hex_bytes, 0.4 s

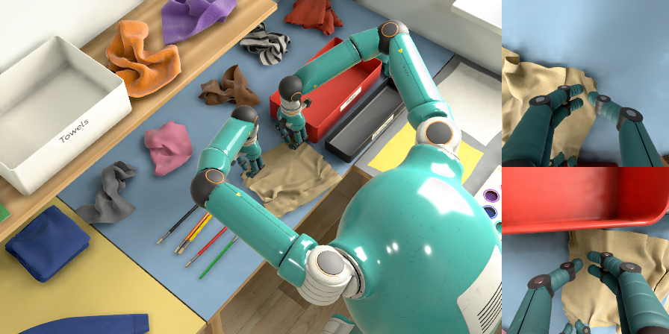R 61 1577 1189, 0 100 -1, 75 -1 -66, 6, tips 0 -12 146, 12 11 147, -12 11 147. L -68 1577 1091, 0 100 0, -76 0 66, 5, tips 0 12 146, 12 -11 146, -12 -10 146. Base. Camera 1614, -3 82 57, 100 4 0

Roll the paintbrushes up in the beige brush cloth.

8097FC866800800800F4F8008008008008008008008008007FD7FC85E800800800F3C800800800800800800800800800800800800
